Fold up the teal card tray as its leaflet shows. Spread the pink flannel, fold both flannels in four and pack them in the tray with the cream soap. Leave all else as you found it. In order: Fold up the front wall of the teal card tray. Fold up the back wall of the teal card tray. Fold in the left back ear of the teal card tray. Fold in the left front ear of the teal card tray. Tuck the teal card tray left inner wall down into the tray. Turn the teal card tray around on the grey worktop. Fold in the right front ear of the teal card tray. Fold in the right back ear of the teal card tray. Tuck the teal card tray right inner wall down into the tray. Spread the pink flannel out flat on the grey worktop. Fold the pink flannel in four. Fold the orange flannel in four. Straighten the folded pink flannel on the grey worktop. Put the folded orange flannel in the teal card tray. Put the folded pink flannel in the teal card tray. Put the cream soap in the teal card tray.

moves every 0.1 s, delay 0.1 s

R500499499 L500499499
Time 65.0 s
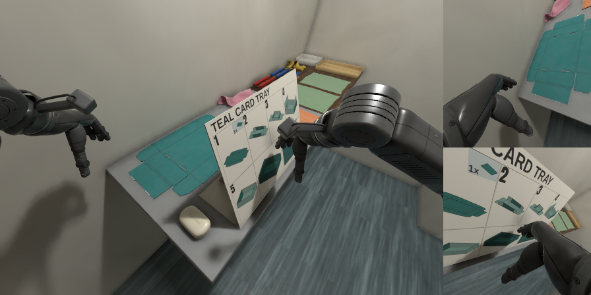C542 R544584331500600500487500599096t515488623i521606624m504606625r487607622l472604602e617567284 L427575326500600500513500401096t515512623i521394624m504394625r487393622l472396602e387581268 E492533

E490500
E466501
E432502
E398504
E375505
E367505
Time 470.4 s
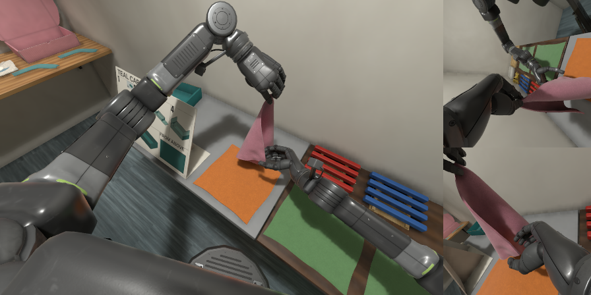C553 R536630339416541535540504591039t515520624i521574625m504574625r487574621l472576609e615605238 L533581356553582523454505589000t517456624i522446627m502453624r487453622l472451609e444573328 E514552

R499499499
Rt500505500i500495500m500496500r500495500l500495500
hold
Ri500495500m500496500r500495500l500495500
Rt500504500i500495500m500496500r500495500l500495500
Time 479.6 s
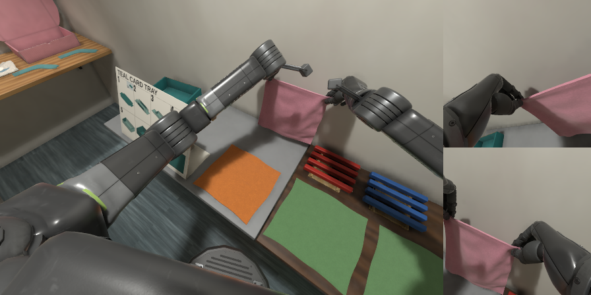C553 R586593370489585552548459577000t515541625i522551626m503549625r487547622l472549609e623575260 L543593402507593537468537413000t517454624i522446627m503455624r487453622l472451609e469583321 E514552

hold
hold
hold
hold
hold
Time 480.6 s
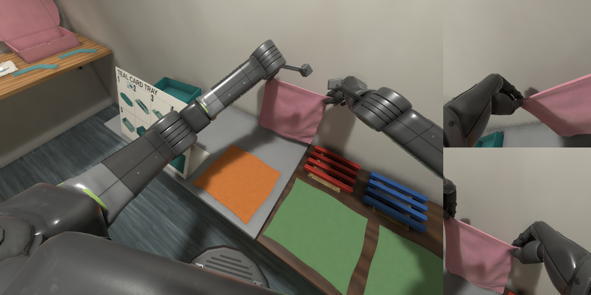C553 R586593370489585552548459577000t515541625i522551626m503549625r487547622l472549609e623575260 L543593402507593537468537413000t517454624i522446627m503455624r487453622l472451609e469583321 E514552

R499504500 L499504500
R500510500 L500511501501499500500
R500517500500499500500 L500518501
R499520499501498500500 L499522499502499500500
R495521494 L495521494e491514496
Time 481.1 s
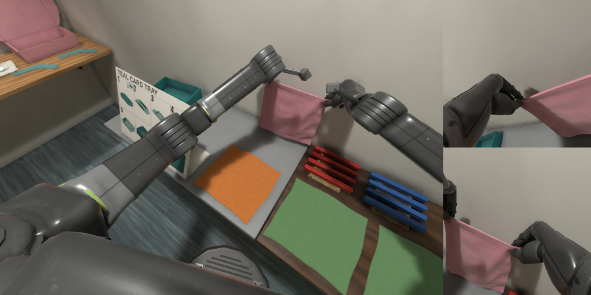C553 R586597371489585552548459578000t515541625i522551626m503549625r487547622l472549609e623577260 L544597402507592538469538413000t517454624i522446627m503455624r487453622l472451609e469584320 E514552

R491519488501499499500e501508492 L490520488502499500500
R487517483501499499500 L486517484502499500500
R486516482 L485516481
R485516482501499500500 L486516481
R486516482 L486516482501499500500
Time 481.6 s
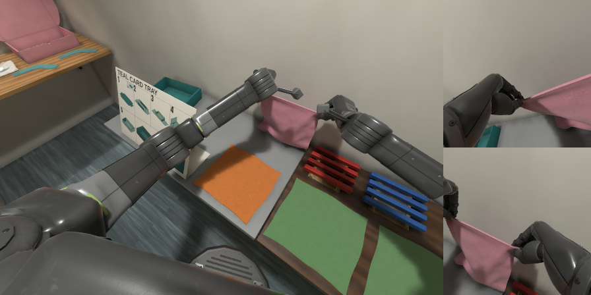C553 R583607365488584553546457578000t515541625i522551626m503549625r487547622l472549609e623582256 L540607397506591541469541414000t517454624i522446627m503455624r487453622l472451609e462593318 E514552

R487516482500499500500 L487516483
R487516482 L486516483
R486515483500499500500 L486515483501500500500
R486515482 L485516482
R487515482e500507492 L486516482
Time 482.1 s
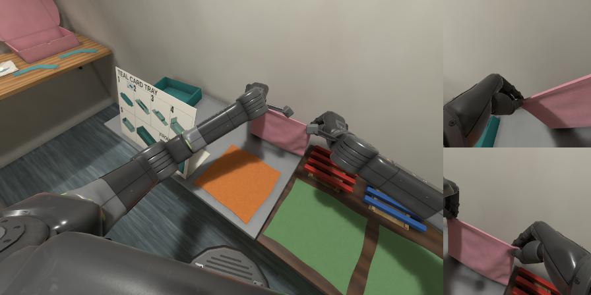C553 R576615357487584553545457578000t515541625i522551626m503549625r487547622l472549609e622587251 L533615389506591542470542414000t517454624i522446627m503455624r487453622l472451609e454602313 E514552

R487516482501499500500 L487516483
R487516483 L487516483501499501500
R486516483 L486516483e484511490
R487516483 L486516483e483511490
R487516483500499499500 L486516484501500500500e483510489
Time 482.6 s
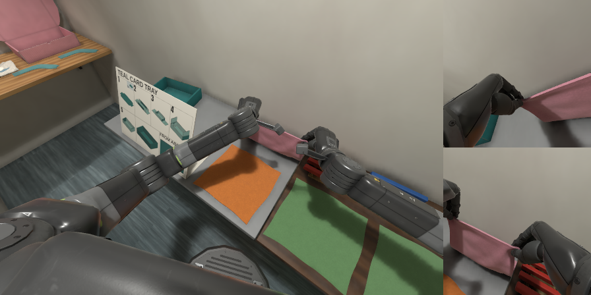C553 R570623349487583554544456578000t515541625i522551626m503549625r487547622l472549609e622591247 L528623381505590543470543415000t517454624i522446627m503455624r487453622l472451609e447609308 E514552

R487517483 L487517484e485511487
R487517484 L487517484e485510487
R487517484 L488518484e486510487
R488517484 L487518484e486510487
R488518484 L488518484e486509487
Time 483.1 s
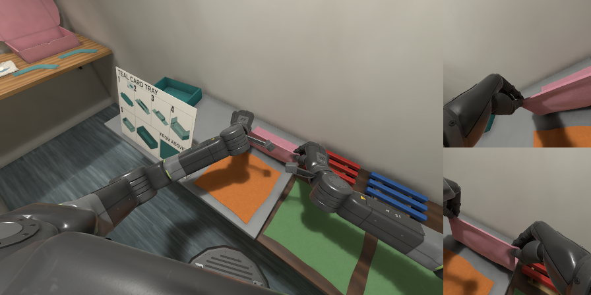C553 R565632341487583554543456579000t515541625i522551626m503549625r487547622l472549609e620597244 L522632373505590544470544415000t517454624i522446627m503455624r487453622l472451609e439614302 E514552

R488519484 L487519485e486508487
R488519485 L489519485e487507487
R489519485 L488520486
R490520486 L489519486
R490520486 L489521487
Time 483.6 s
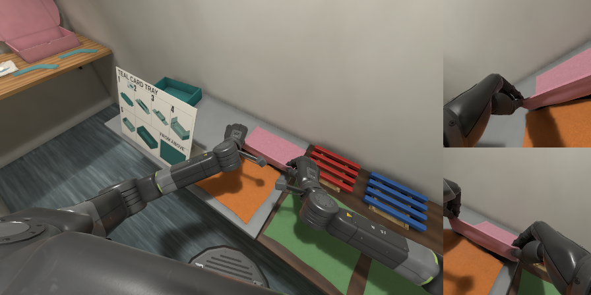C553 R560641334487583554543456579000t515541625i522551626m503549625r487547622l472549609e617602240 L516641366505589544470544415000t517454624i522446627m503455624r487453622l472451609e432618295 E514552

R490521486 L490521487
R491520487e494509495 L490521488
R492517490e495507497 L492517490
R494512493 L494512493
R497506496 L496506496
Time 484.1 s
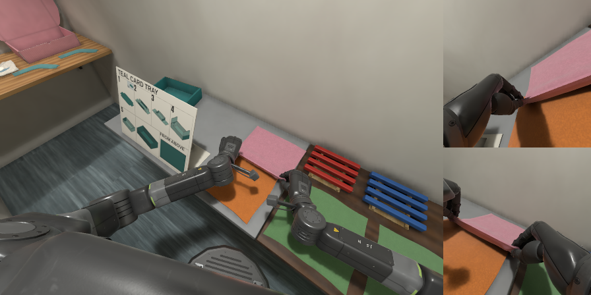C553 R555651328487583554543456579000t515541625i522551626m503549625r487547622l472549609e614607237 L512651360505590544470544415000t517454624i522446627m503455624r487453622l472451609e428621289 E514552

R499502498 L498503498
hold
hold
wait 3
R500499500 L500499501
hold
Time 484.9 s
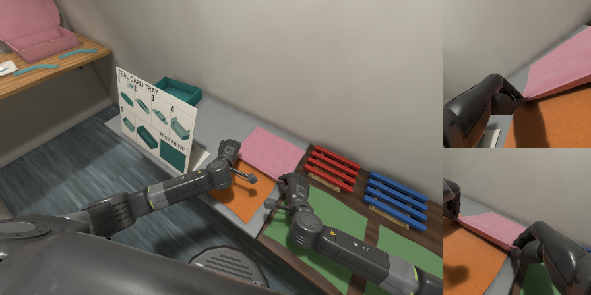C553 R554653327487583554543456579000t515541625i522551626m503549625r487547622l472549609e613608236 L511653359505590544470544415000t517454624i522446627m503455624r487453622l472451609e427622288 E514552

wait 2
R500499500t505535481i497479490 Lt503469482
Rt503524489i498488495m501498498r500506501l499506501 Lt501481490i498516494m501499499r500495500l499495501
Rt501500497i499509500m501512500r499515501l498515501 Lt499505498i499495499m501485501r499485501l497485501
Rt501483500i499519500m500518500r500523500l500521500 Lt498522501i499485499m500476502r499474502l499480500
Rt501479500i499519500m501517500r500516500 Lt498524500i499481499m501480501r500482500l501480499
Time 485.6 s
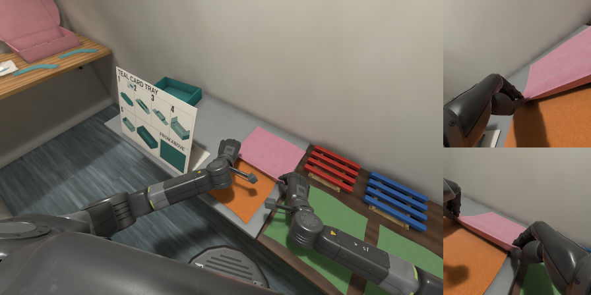C553 R555653327487583554543456579000t514541624i522553626m503552625r487553622l471555610e613608236 L511653359505590544470544415000t517456623i523446627m503452623r487448622l471445610e427622288 E514552

Rt500479501i500515499m501515500r501509499 Lt499522501i498483498m501483500r501490498l503491499
Rt500491500i500506499m501508500r501505499l501506499 Lt500509500i499493499m501493500r501497498l501494499
Rt500498500i500501499m500504500 Lt500501501i499499500
Rt500501500r500503500 Lm500500501
R498500498i500499500l500501500 L498500498l500499500
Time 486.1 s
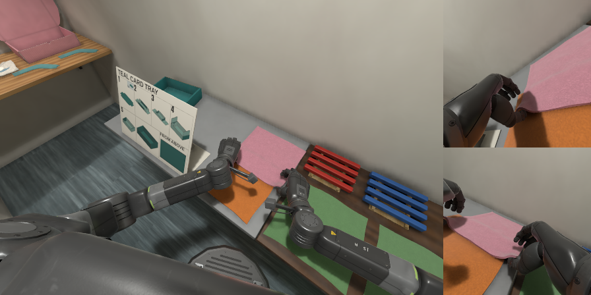C553 R555653327487583554543456579037t515520624i521573625m504573625r488571621l472573609e613608236 L511653359505590544470544415038t515480624i521427625m504427625r488428621l472426609e427622288 E514552

R496499495 L496499495t500499500
R493498492 L493498492
R491497490 L492496490
R491495489 L491495489
R491492489 L492492489
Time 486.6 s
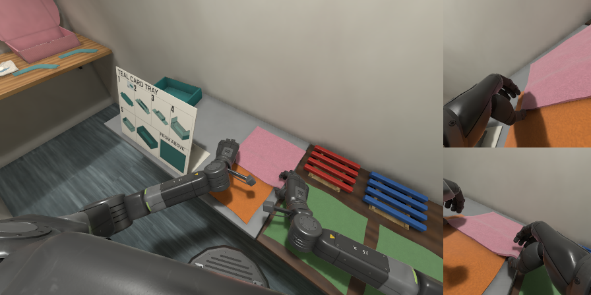C553 R553653324487583554543456579036t515521624i521572625m504573625r487573622l473574609e613609235 L509653356505590544470544415036t515478625i521427625m504427626r488428621l472425609e425622286 E514552

R493488491 L493489491e491497500
R495488493 L495488494e493496502
R498491497 L497491497
hold
L500499500
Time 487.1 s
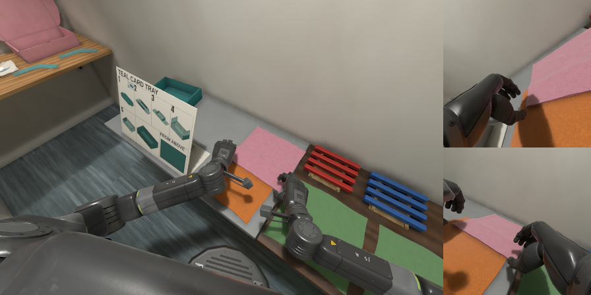C553 R550648321487583554543456579036t515521624i521572625m504573625r487573622l473574609e613609234 L506648353505590544470544415036t515478625i521427625m504427626r488428621l472425609e421621286 E514552

hold
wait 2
R501499501498500500500 L501499502498500501500r500499500
R502499503495501501500t500499500i500501500r500501500l500501500 L503499504495501502500t500501500l500499500
R503500505491501501500 L505499507491503503500r500499500
R504501506488501501500i500502500m500501500r500501500l500502500 L505501507489504504500t500502500i500499500m500499500r500499500
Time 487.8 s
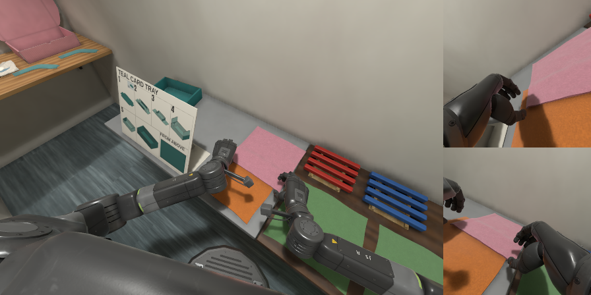C553 R550648321487585552543458580036t515521624i521572625m504573625r487573622l473575609e613608235 L507648353504591542469541414036t515478625i521427625m504427626r488427621l472425609e422620287 E514552

R505501507486501500500r500501500l500501500e504492517 L505501508488504505500r500499500
R504501506486501500500t500499500m500502500r500501500l500501500e503491518 L505501507487505505500m500498500r500499500l500499500
R503502505486501501500r500501500 L505501507487505505500r500499500
R503503505486501501500t500498500i500501500r500501500l500501500 L505502506487505505500t500501500i500499500r500499500l500498500
R502503504487500501500r500501500l500501500 L504503505488504505500r500499500l500499500
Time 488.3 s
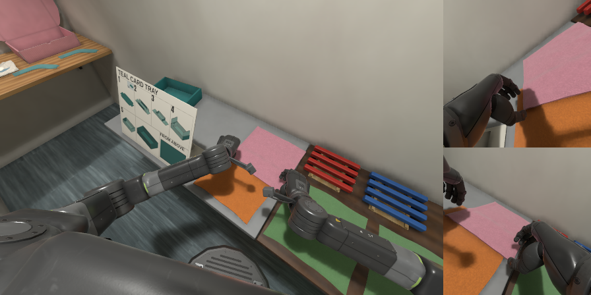C553 R552650323486594532545477586039t515520624i521574625m504574625r487574622l473576609e614605242 L509649356499597523460520410039t515480625i521427626m504426626r487426621l472424609e426616295 E514552

R502503504488500500500 L503502504488504504500
R501504502492500500500 L502503503492503503500
R501506502 L501504502
R501507501 L500507500
R501507500 L500507500
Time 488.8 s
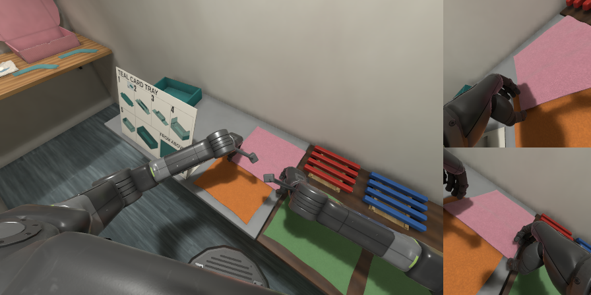C553 R553652324486598517546492589041t515519624i521575625m504575625r487575622l473577609e613604247 L511652357494600507455503411040t515481625i521426626m504425626r487425621l473423609e430613301 E514552

R500508500 L500509500
R500509500 L500509501
R499508500 L499509500
R500506499 L499507500
hold
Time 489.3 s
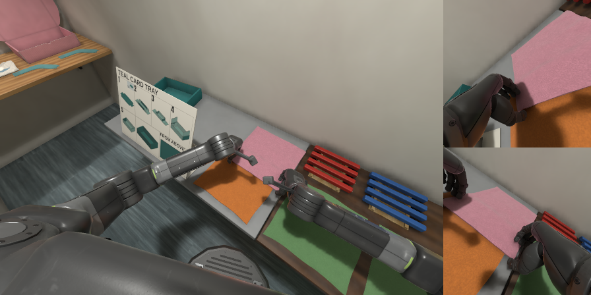C553 R554657324486598517546491589041t515519624i521575625m504575625r487575622l473577609e612605246 L511656358494600507455504411040t515481625i521426626m504425626r487425621l473423609e431614300 E514552

Rt500503500i500498500m500498500r500498500l500498500 Lt500498500i500501500m500501500r500503500l500503500
R500499501t500506500i500497500m500499500r500495500l500495500 L500499500t500494499i500503499m500502499r500507500l500507500
R500499502t501518496i500491498m500496499r500495500l500495500 L501500501t500497500i500503500m500503500r500502500l500502500
R501499503t503530491i500485497m500492498r500495500l500495500 L501500502t500494499i500503500r500504500l500504500
R501499502t503531489i500483496m500490498r500496500l500496500 L501499502t502482496i500509499m500505499l500503500
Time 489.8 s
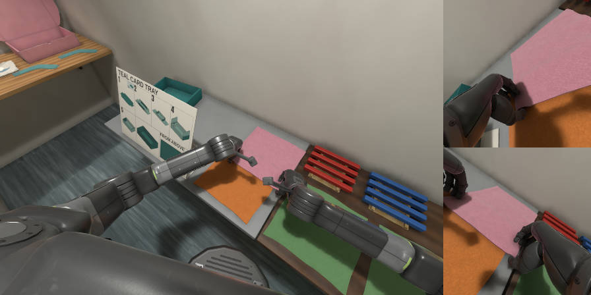C553 R554658325486598517546491589031t515525624i521571625m504573625r487571622l473573609e612606246 L511657358494600507455504411035t515477624i521428625m504427625r487430622l473428609e431615300 E514552

R501499502i500487497m500491498r500496500l500496500 L501499502t503469489i500516496m500509497r500504500l500504500
R501499502t501513495i499489497m500492499r500494500l500494500 L501499502t503469488i500518495m500510497r500504500l500504500
R501499502i499488496m500494499r500494500l500494500 L501499502t502479491i500514496m500509498r500505500l500505500
R501499502t501512495i499487496m500494499r500495500l500495500 L501499502t501487494i500512496m500506499r500505500l500505500
R501499502t502513494i500485496m500494499r500496500l500496500 L501499502t501487494i499514496m500506499r500505500l500505500
